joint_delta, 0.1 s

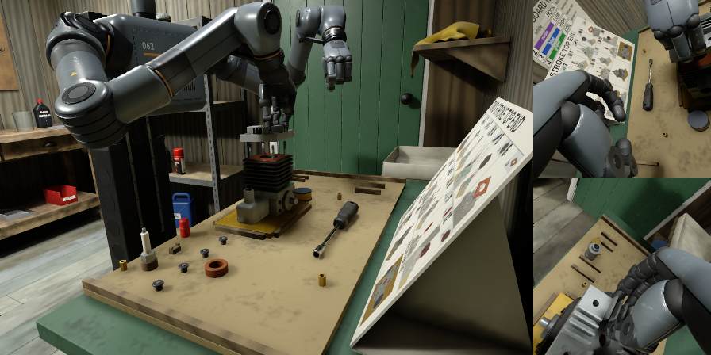R joints 47 35 -38 121 76 -94 -15, 449 3 217, 1 -17 -99, -6 98 -17, 22, tips 16 28 123, 25 66 124, 6 67 124, -13 42 56. L joints 29 53 -5 123 81 -90 -7, 518 195 284, 0 0 -100, -55 84 0, 10, tips 18 -28 107, 26 -65 109, 6 -44 75, -13 -40 67. Torso joints 671. Base. Camera 848 -650 301, -53 81 -26, 84 54 -5

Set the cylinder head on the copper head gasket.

R494501506500504502507485t505535485i498482493m500481492r500500500 L500500500501500500501501t500500500i500500500m500500500r500501500 B500500500
